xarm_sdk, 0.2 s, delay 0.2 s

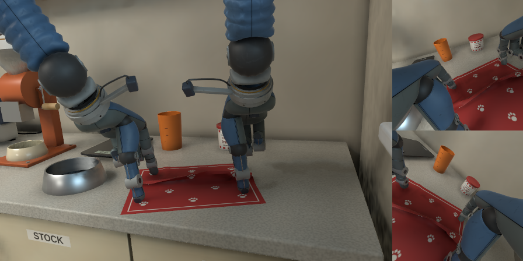R 820 -192 906, 1 -4 -100, 96 27 0, 73, tips 26 6 199, 27 142 200, 11 69 115, -18 64 102. L 734 26 905, 7 -23 -97, -96 -27 -1, 89, tips 27 5 198, 27 -151 202, 11 -70 119, -19 -64 106. Camera 111 -353 1189, 91 35 -24, 34 -94 -6
right.set_servo_cartesian([819.5, -191.9, 905.6, 179.9, 2.3, 105.7])
right.set_gripper_position(406)
right.move_thumb(26.3, 6.2, 199.0)
right.move_index(26.8, 141.7, 200.5)
right.move_middle(10.8, 69.2, 115.0)
right.move_ring(-18.5, 64.4, 102.1)
left.set_servo_cartesian([734.3, 25.6, 904.8, -179.7, -13.8, -74.3])
left.set_gripper_position(493)
left.move_thumb(26.7, 4.5, 197.7)
left.move_index(27.1, -151.2, 201.9)
left.move_middle(10.8, -69.6, 119.4)
left.move_ring(-18.6, -64.4, 106.2)

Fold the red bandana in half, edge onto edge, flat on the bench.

right.set_servo_cartesian([818.2, -192.7, 914.1, 179.9, 2.3, 105.7])
right.set_gripper_position(445)
right.move_thumb(26.6, 1.6, 198.1)
right.move_index(27.0, 147.7, 199.7)
right.move_middle(10.8, 70.1, 119.5)
right.move_ring(-18.4, 64.4, 106.8)
left.set_servo_cartesian([733.7, 25.6, 914.0, -180.0, -13.8, -74.3])
left.set_gripper_position(481)
left.move_thumb(26.7, -0.4, 198.0)
left.move_index(26.6, -154.3, 200.0)
left.move_middle(10.9, -70.2, 119.6)
left.move_ring(-18.6, -64.5, 106.9)
